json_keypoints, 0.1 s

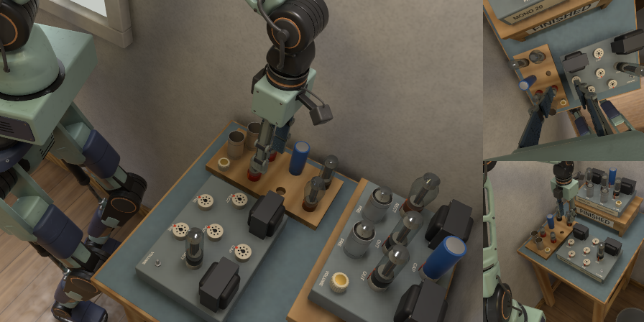R 538 -53 195, 0 0 -100, -39 -92 0, 51. Base. Camera 545 -605 833, -7 63 -78, 97 21 8
{"arm": {"points": [537.6, -53.4, 314.8, 551.7, -20.4, 195.0, 524.1, -85.8, 194.7]}, "base": [0.0, 0.0, 0.000]}

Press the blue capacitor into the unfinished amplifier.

{"arm": {"points": [561.6, -7.0, 297.8, 578.0, 25.4, 178.0, 546.7, -38.4, 177.5]}, "base": [-0.2, -0.2, 0.000]}
